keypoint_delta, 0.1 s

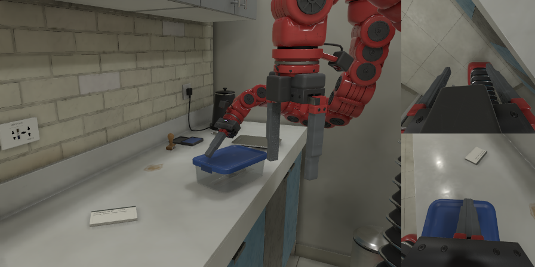R 24 342 1046, -56 66 -50, -67 0 74, 0. L 139 173 484, 0 100 0, -41 0 91, 80. Camera 463, 0 25 97, 100 1 0

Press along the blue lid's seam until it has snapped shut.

R499513483497495498497495498 L500500500
